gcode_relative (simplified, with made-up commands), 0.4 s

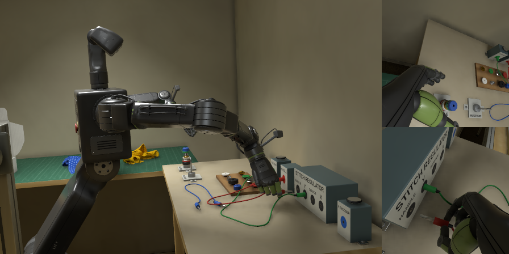R 556 -316 31, 40 16 -90, -20 -95 -25, 1, tips 17 35 106, 19 58 108, 7 45 61, -10 44 55, -22 42 50. L 444 366 193, -24 -83 -51, -88 -3 47, 96, tips 15 12 123, 21 -106 124, 4 -106 125, -13 -107 122, -28 -104 102. Base. Camera -111 -1498 471, 30 94 -14, 95 -31 -5

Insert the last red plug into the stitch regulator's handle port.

T1 G91 G1 X8.6 Y-2.5 Z2.3 A0.0 B-0.9 C-0.9 S0.0
